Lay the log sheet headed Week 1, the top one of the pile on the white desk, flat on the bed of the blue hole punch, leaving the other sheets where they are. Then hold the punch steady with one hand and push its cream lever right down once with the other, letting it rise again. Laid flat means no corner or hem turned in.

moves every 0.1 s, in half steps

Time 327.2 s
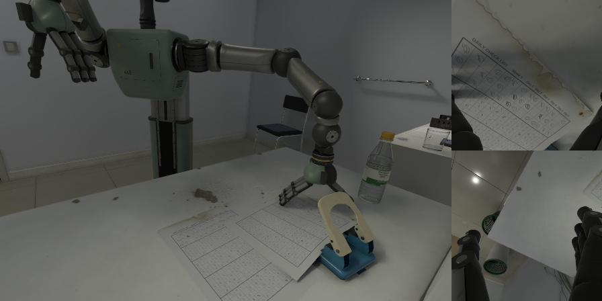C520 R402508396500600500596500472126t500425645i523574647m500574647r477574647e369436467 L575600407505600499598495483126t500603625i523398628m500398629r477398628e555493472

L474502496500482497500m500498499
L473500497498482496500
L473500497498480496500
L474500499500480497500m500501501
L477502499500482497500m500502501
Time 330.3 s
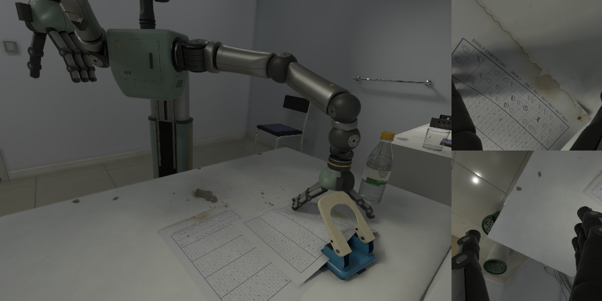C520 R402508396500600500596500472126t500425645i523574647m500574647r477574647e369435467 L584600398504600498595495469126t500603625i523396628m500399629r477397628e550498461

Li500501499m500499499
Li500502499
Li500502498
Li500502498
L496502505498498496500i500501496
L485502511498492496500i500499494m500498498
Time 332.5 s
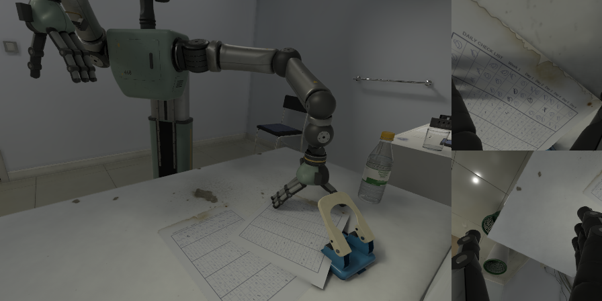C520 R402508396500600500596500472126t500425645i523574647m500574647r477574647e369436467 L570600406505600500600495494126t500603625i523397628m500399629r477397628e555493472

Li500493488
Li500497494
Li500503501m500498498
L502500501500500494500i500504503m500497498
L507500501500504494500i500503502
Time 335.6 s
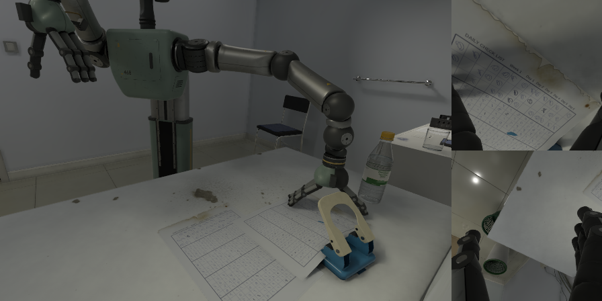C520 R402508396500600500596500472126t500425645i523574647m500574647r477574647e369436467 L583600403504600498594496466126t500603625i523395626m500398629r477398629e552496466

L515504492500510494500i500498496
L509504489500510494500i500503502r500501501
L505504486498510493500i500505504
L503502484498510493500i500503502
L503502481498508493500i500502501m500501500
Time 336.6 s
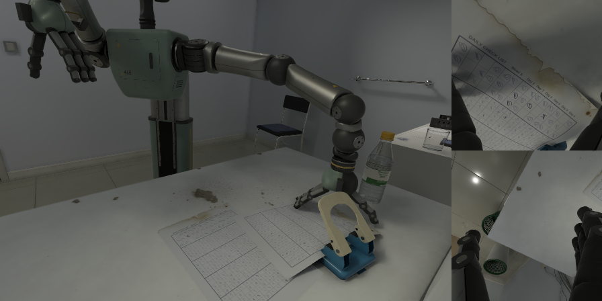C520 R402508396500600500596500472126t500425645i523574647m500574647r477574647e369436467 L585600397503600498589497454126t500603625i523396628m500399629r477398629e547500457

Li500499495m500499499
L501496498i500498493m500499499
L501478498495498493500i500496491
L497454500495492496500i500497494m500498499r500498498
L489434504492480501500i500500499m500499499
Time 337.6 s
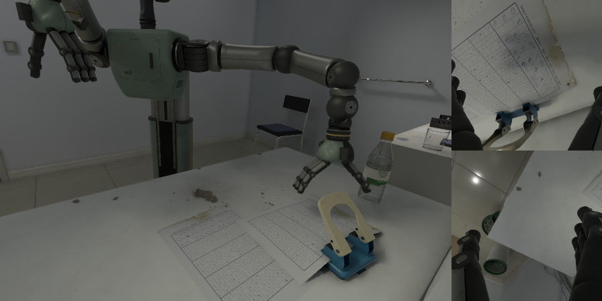C520 R402508396500600500596500472126t500425645i523574647m500574647r477574647e369435467 L579579396502599484600498500126t500596632i523409636m500408635r477411637e557490477

L468446509482442514500t500487509i500506504m500510507r500510507
L468446506482440514500t500487509i500508506m500511507r500511507
L469450505484440515500t500487508i500511507m500511507r500512506
L473454497484442518500t500487506i500512507m500512505r500512504
L480462493487444523500t500488503i500512505m500512503r500511502
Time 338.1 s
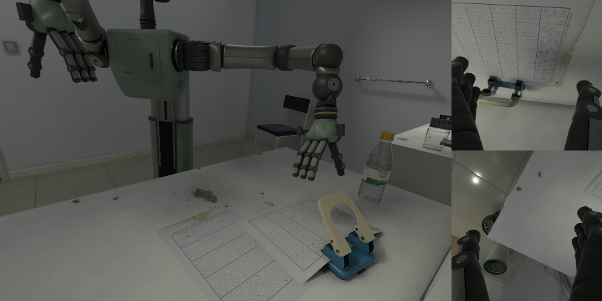C520 R402508396500600500596500472126t500425645i523574647m500574647r477574647e369435467 L571565397502595469585514551126t500578644i523421644m500424646r477427646e560489492

L486470485489444528500i500512503m500512501r500510500
L492478479491446532500i500511501m500511500r500510500
L496484475494448534500t500499500i500510500m500510500r500510500
L498486475494450537500t500499500i500509500m500510500r500510500
L498488472492450536500t500495500i500510500m500511500r500511500
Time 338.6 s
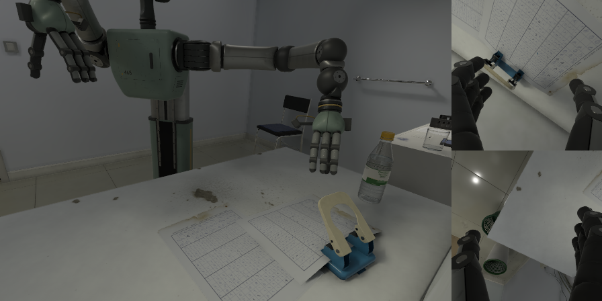C520 R402508396500600500596500472126t500425645i523574647m500574647r477574647e369435467 L569560390493592461542538582111t500570645i523438647m500442647r477443647e560489491

L500488470492450536500t500492500i500510500m500511500r500511500
L498490472494450537500t500489500i500511500m500511500r500511500e498514487
L500488473492450536500t500488500i500511500m500511500r500511500
L500490473492450536500t500489500i500512500m500511500r500511500
L498490475492452536500t500489500i500512500m500505500r500505500
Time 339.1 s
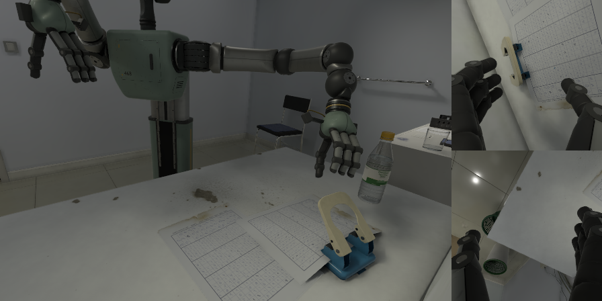C520 R402508396500600500596500472126t500425645i523574647m500574647r477574647e370436468 L569558381485585449486549586081t500557645i523454647m500458647r477460647e559492490

L496490478492456533500t500489500i500505500m500505500r500504500
L498492485494468524500t500489500i500505500m500504500
L499494492497482513500t500489500i500504500
L500496497498492506500t500490500
Lt500496499i500504499m500504499r500504499
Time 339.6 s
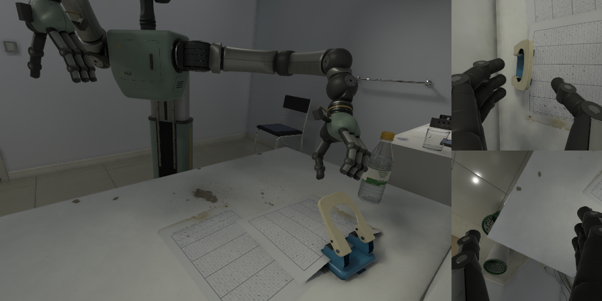C520 R402508396500600500596500472126t500425645i523574647m500574647r477574647e370436468 L569556377483579441456547576061t500542646i523463647m500464647r477463647e560493492

L497498503500500500500t500500499i500501500m500500499r500501500
Lt500498500m500499500
L496502499t500495500i500502500m500501500r500501500
L494520489t500491500i500505500m500504500r500505500
L490536481t500489500m500505500
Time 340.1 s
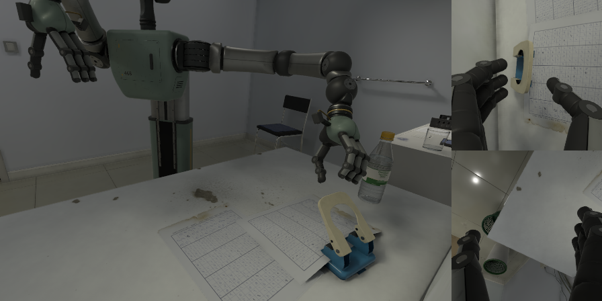C520 R402508396500600500596500472126t500425645i523574647m500574647r477574647e370436468 L568560375483579442456547576051t500536645i523467646m500467646r477467647e559493490

L490538478t500495500i500505500m500505500r500505500
L492530479t500495500i500505500m500505500r500505500
L493524483t500495500i500505500m500504500r500505500
L492516488t500495500i500505500m500505500r500505500
L495508496t500494500i500505500m500504500r500505500
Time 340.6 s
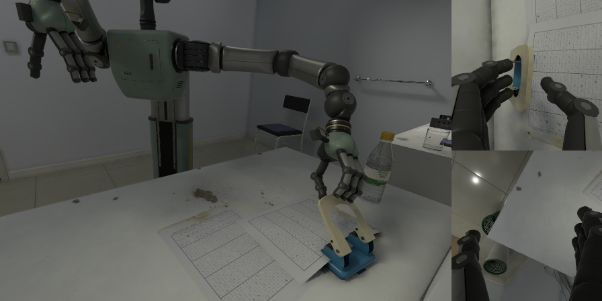C520 R402508396500600500596500472126t500425645i523574647m500574647r477574647e370436468 L566567369483579442456547576037t500528645i523474647m500474646r477474647e558493484

Lt500494500i500505500m500504500r500505500
Lt500494500i500505500m500504500r500505500
Lt500494500i500505500m500504500r500505500
Lt500494500i500505500m500504500r500505500
Lt500494500i500505500m500504500r500505500
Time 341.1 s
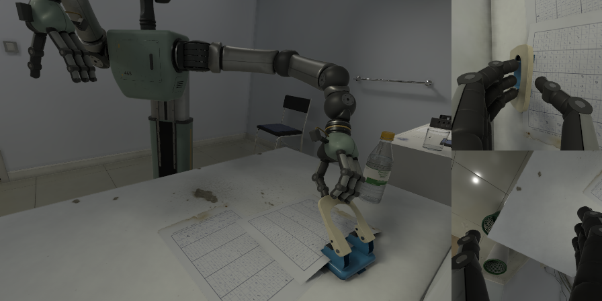C520 R402508396500600500596500472126t500425645i523574647m500574647r477574647e370436468 L566568370483579441456547576023t500520645i523481647m500479646r477481647e558493484

Lt500495500i500505500m500504500r500505500
Lt500495500i500505500m500504500r500505500
Lt500495500i500505500m500504500r500505500
Lt500495500i500505500m500504500r500502500
Lt500499500i500505500m500504501r500500499
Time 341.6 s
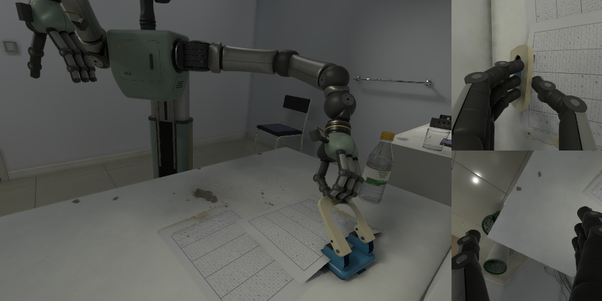C520 R402508396500600500596500472126t500425645i523574647m500574647r477574647e370436468 L566567370483579441456547576012t500514646i523488647m500485646r477485647e558493484

Li500505500m500504500r500500499
Li500505500m500505500
Li500505500m500506500
L496496505i500504500m500505500
L492492509t500495498i500502499m500502499r500502499
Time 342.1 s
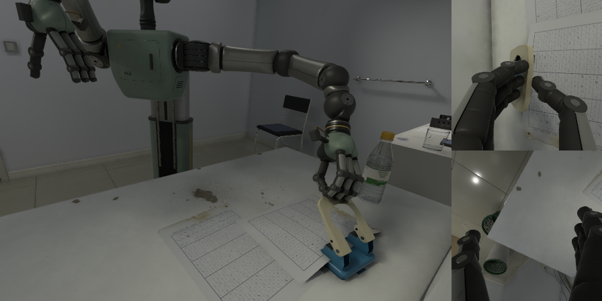C520 R402508396500600500596500472126t500425645i523574647m500574647r477574647e370436468 L566567370483579441456547576008t500515646i523494647m500490647r477485647e558493484

L487492518t500485494i500506497m500506497r500507498
L482492524500498500500t500476488i500510495m500511495r500511496
L476492527500496500500t500474485i500512494m500513494r500513495
L474492530500496500500t500475486i500513494m500514494r500513495
L475494531500496500500e503510527
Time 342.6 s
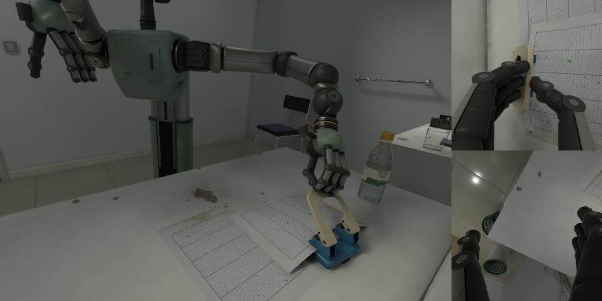C520 R402508396500600500596500472126t500425645i523574647m500574647r477574647e370436468 L561566376485579441454547575004t500512645i523495646m500491646r477487646e560494492

L475496531502496501500
L475496531502496501500
L475498531502496501500
L475496531500496500500
L478496528
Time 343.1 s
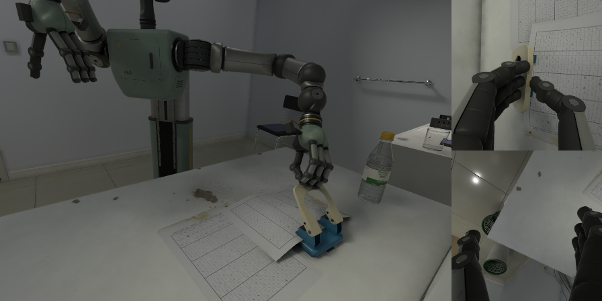C520 R402508396500600500596500472126t500425645i523574647m500574647r477574647e369435467 L555566384487579440451547573004t500512645i523495646m500491646r477487646e560496501

L480496523502498501500
L488498514
hold
hold
hold
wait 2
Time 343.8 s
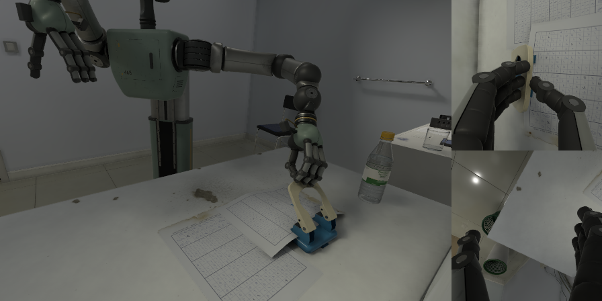C520 R402508396500600500596500472126t500425645i523574647m500574647r477574647e369435467 L553566386487579441450547573004t500512645i523495646m500491646r477487646e560496503

L486496519500498500500
L470496537500496500500
L461496548500496500500
L459496552502496501500
L459498552502496501500e494512540
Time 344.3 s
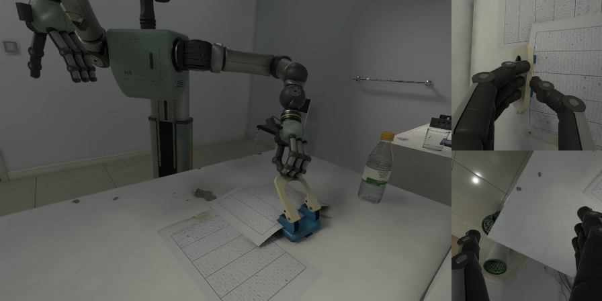C520 R402508396500600500596500472126t500425645i523574647m500574647r477574647e369435467 L545566396490579440447547571004t500512645i523495646m500491646r477487646e559497512

L458498551502496501500
L458498551502496501500
L458498551502496501500
L458498551502496501500
L459498552
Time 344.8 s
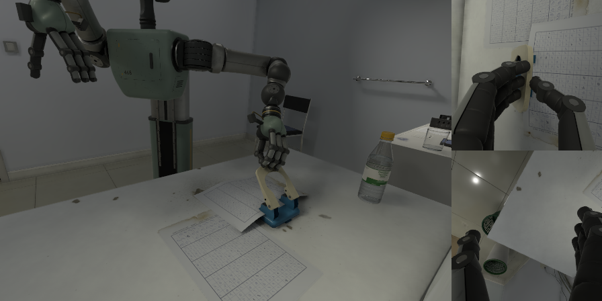C520 R402508396500600500596500472126t500425645i523574647m500574647r477574647e369436467 L534566409492579440444547569004t500512645i523495646m500491646r477487646e557498524

L459498552502498501500
L459498552e487508539
L458498551502498501500
L461498548
L466500545
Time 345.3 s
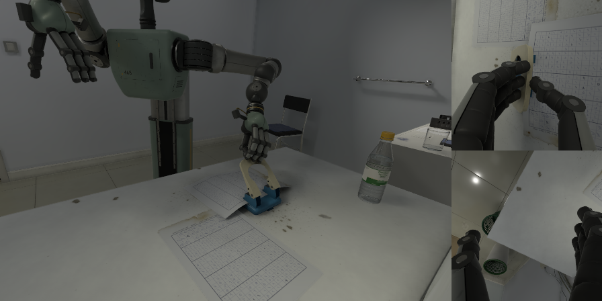C520 R402508396500600500596500472126t500425645i523574647m500574647r477574647e370436467 L524566422493579440443547568004t500512645i523495646m500491646r477487646e553499535

L470500537
L478502528i500511495m500514493r500513495
L486504519
L491502511502498501500
hold
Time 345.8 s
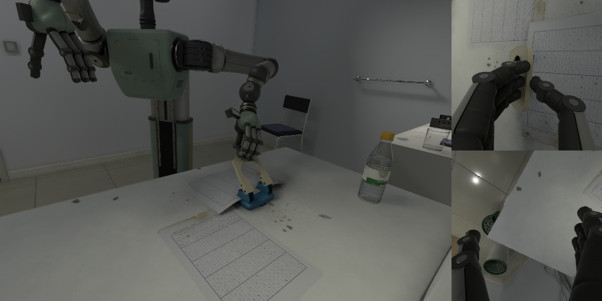C520 R402508396500600500596500472126t500425645i523574647m500574647r477574647e370436467 L519567427493579440443547568004t500512645i523495646m500491646r477487646e551498540

hold
L500500503
hold
hold
L500500503500500500500t500486494i500506498m500508497r500508498
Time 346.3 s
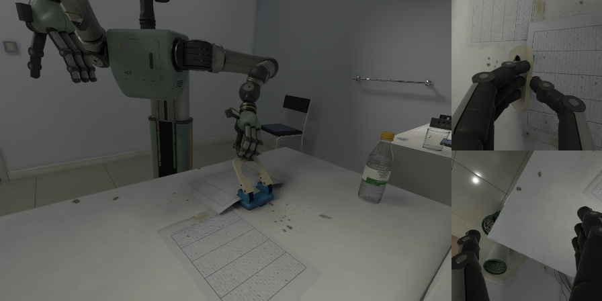C520 R402508396500600500596500472126t500425645i523574647m500574647r477574647e370436467 L519567427493579440443547568004t500512645i523495646m500491646r477487646e551498540

Lt500499500i500501500m500501500r500501500
L500500503500500500500t500501500i500499500m500499500r500499500
hold
Lt500500499i500499499m500499499r500499499
Lt500500499i500499500m500499500r500499500
Lt500504499i500495500m500495500r500495500
Lt500508499i500487500m500491500r500491500
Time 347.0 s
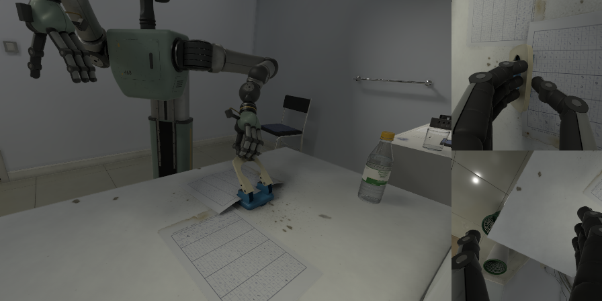C520 R402508396500600500596500472126t500425645i523574647m500574647r477574647e370436467 L520567427494579440443547568012t500516645i523491646m500487646r477483646e551498541

Lt500507500i500486500m500492500r500491501
Lt500504500i500491500m500495500r500496500
Lt500502501i500496501r500499501
Lt500505500i500495500m500495500r500496500
Li500496500r500497500
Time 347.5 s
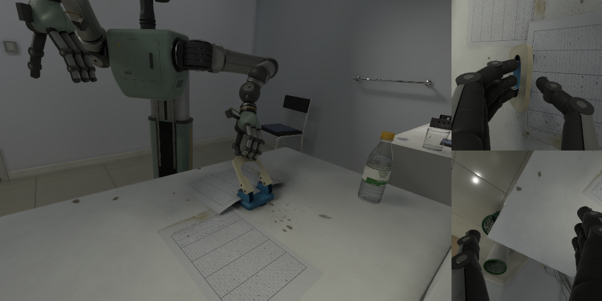C520 R402508396500600500596500472126t500425645i523574647m500574647r477574647e370436467 L520567427494579440443547568027t500523645i523478646m500478646r477475646e551498541

Li500497500r500499500
Lt500502500r500501500
Lr500502500
Lt500504500i500496500m500496500r500498500
Lt500505500i500495500m500495500r500496500
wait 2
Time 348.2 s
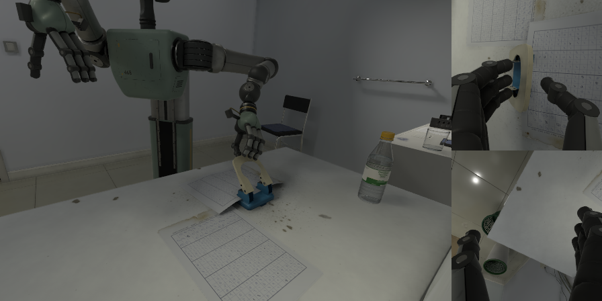C520 R402508396500600500596500472126t500425645i523574647m500574647r477574647e370436467 L520567427493579440443547568041t500530645i523472646m500471646r477472646e551498541

Lt500503500i500497500m500498500r500498500
Lt500505500i500495500m500495500r500495500
Lt500505500
hold
hold
hold
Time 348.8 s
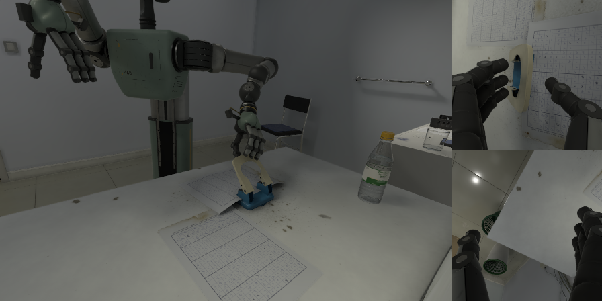C520 R402508396500600500596500472126t500425645i523574647m500574647r477574647e370436467 L520567427494579440443547568050t500535645i523467646m500467646r477467646e551498541

L500492506504502501500t500503500i500497500m500497500r500497500
L504480514514506505500t500505500i500495500m500495500r500495500
L506468521520510507500t500503500i500497500m500497500r500497500
L506464524523512510500t500505500i500495500m500495500r500495500e513470477
L506464527526512510500t500503500i500497500m500498500r500498500e512474471
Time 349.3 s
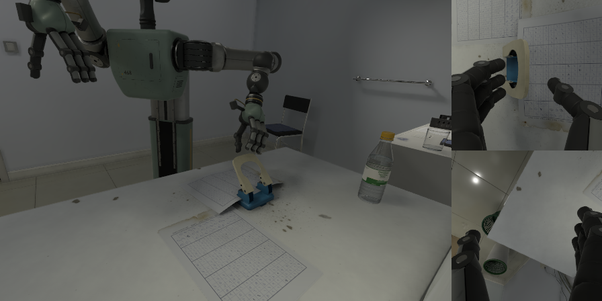C520 R402508396500600500596500472126t500425645i523574647m500574647r477574647e370436467 L521561432484587453446532578060t500539645i523462646m500462646r477462646e553492537

L503468530525512508500t500506500i500494500m500495500r500495500
L498474536523512507500t500503500i500498500m500498500r500498500
L490484542520514507500t500505500i500495500m500495500r500495500
R506504508498502496500 L485492548519512506500t500502500i500498500m500498500r500498500
R525516514494506489500e457498497 L482496551517510505500t500505500i500495500m500495500r500495500
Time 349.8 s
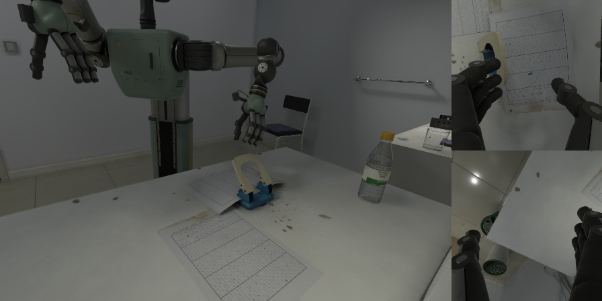C520 R403509396502600499596498471126t500425645i523574647m500574647r477574647e368436467 L519557442474593474454512588069t500544645i523457646m500457646r477458646e554486533

R550530522487510481500e426506493 L479498551516510503500t500502500i500498500m500498500r500498500e499476502
R574542531483512471500e404526482 L478500550514512505500t500505500i500495500m500495500r500495500e496470502
R592550535479516463500e403546474 L479504548516512503500t500502500i500498500m500498500r500498500e500468497
R599552536479518460500e419556471 L480510544516512500500t500505500i500495500m500495500r500495500e501470490
R600554538479518460500e443562471 L481522537515512498500t500502500i500499500m500499500r500498500e504472477
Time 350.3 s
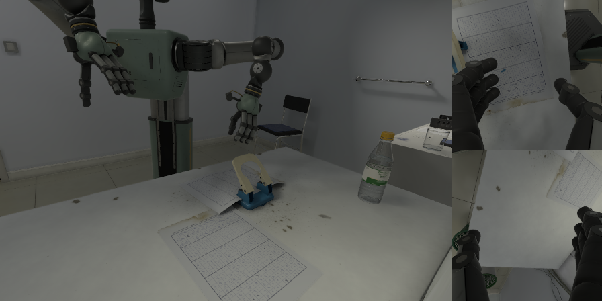C520 R426522403528594480585466461126t500425645i523574647m500574647r477574647e346443462 L514558455470595490463498593079t500549645i523452646m500452646r477453647e553478534

R603554537479518460500 L485534526512512492500t500505500i500496500m500496500r500495500
R603556540478518459500 L487544515511514488500t500502500i500498500m500498500r500498500
R602556539476518460500 L486548509509514487500t500505500i500495500m500495500r500495500
R602558539479518460500e523572465 L488550508509512487500t500502500i500499500m500499500r500499500
R601558536482520460500e538574466 L489548506508510485500t500505500i500496500m500496500r500496500
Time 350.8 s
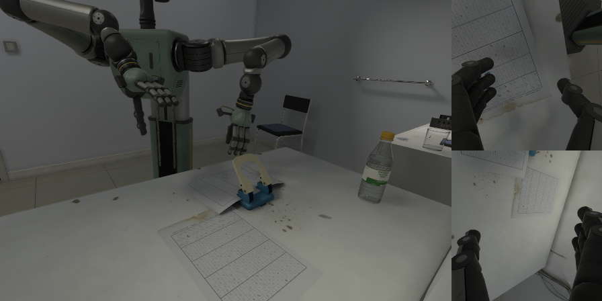C520 R455536412553572456559431458126t500425645i523574647m500574647r477574647e343462454 L511571458480598503474492596086t500553645i523449647m500449646r477448647e557476520

R603556532487522457500e548590467 L489546506506510487500t500502500i500499500m500499500r500499500
R605552523500524449500e551610470 L490544505503508487500t500505500i500495500m500495500r500496500
R603544510514528445500e548620478 L493540502501504487500t500501500i500499500m500499500r500499500
R595536498525528445500e544620486 L493540499499502489500t500504500i500496500m500496500r500496500
R585528492533524444500e537610498 L496540499498502490500t500502500i500499500m500499500r500499500
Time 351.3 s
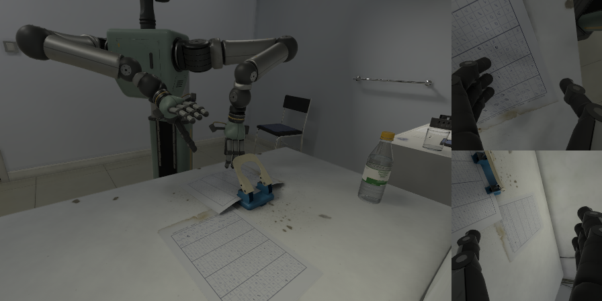C520 R482547414569548446509420441126t500425645i523574647m500574647r477574647e356489447 L509583459492599506478493597094t500556645i523445647m500445647r477445647e560480505

R576520487538522445500e533602505 L497538500495502490500t500505500i500495500m500495500r500495500
R570514484539520446500e535598512 L496534499495502490500t500502500i500498500m500498500r500498500
R567512482542520446500e538594517 L496534502498500493500t500505500i500496500m500496500r500496500
R561510482541518451500 L497530500500500494500t500502500i500499500m500499500r500499500
R558510482538516454500e543602535 L500524500t500505500i500496500m500496500r500496500
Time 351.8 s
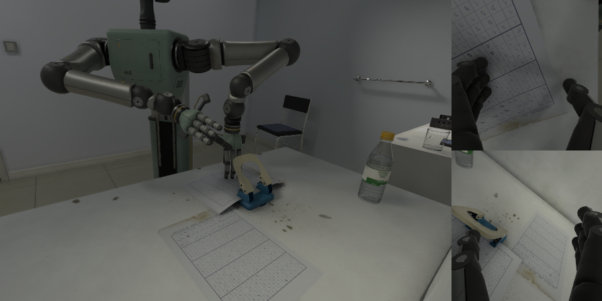C520 R501551409578533447464454419126t500425645i523574647m500574647r477574647e365515451 L509593458499600504479496598102t500561645i523441647m500441647r477441647e560483496

R547508486533514460500e544592538 L499518502t500507500i500493500m500493500r500493500
R531504492522510472500 L497516503498500499500t500510500i500490500m500490500r500489500
R517500496512506484500 L499514502t500509500i500489499m500487499r500487499
R507500498504502493500 Lt500509500i500489499m500486498r500487498
Lt500511497i500489497m500484495r500482494
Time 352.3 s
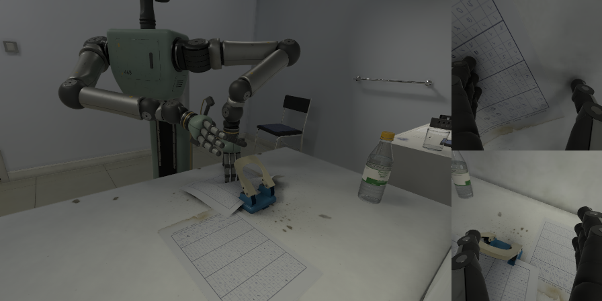C520 R507552407580526446452475416126t500425645i523574647m500574647r477574647e372528457 L509596458500600502479498598126t500574645i523425646m500424646r477425645e560484493

L500506500t500512495i500488494m500483492r500481491
Lt500515492i500486491m500483489r500480488
R499498504 Lt500514491i500485489m500487490r500482486
Lt500513490i500486489m500493493r500482485
R496496507 Lt500512490i500490493m500494495r500484485
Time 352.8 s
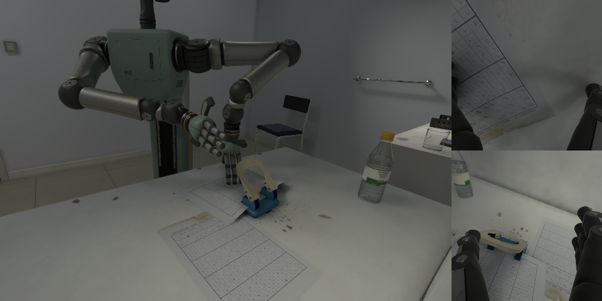C520 R507552407580526446452475416126t500425645i523574647m500574647r477574647e372528457 L509597458499600503479497598126t500591635i523406633m500405634r477398629e560484493

R496496507 L497498500t500513488i500491494m500492494r500494494
Lt500510491r500499499
Lm500496497
Lr500499499
hold
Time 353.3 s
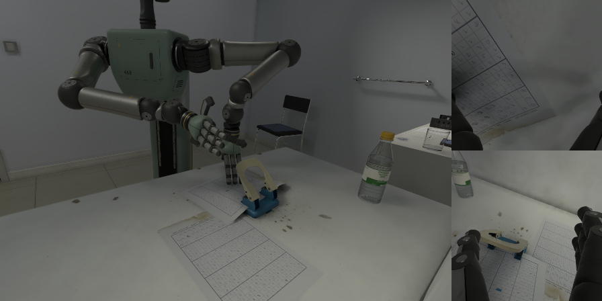C520 R507552407580526446452475416126t500425645i523574647m500574647r477574647e372529457 L509597458499600504479496598126t500602625i523399630m500399630r477399629e559484492

hold
hold
hold
hold
R499500492501502498500 L497482500
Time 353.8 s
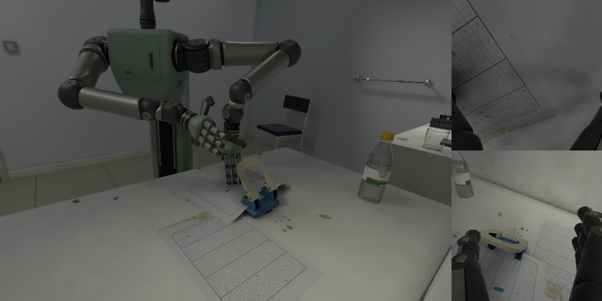C520 R507552407580526446452475416126t500425645i523574647m500574647r477574647e372529457 L509596458499600504479496598126t500602625i523399630m500399630r477399630e559484492

R499504480503504497500 L500468494
R498506475 L501472477
R497508473501504496500 L503486463500498500500
R498508472e513498501 L503500460
R498508475503504497500e513496501 L502506467
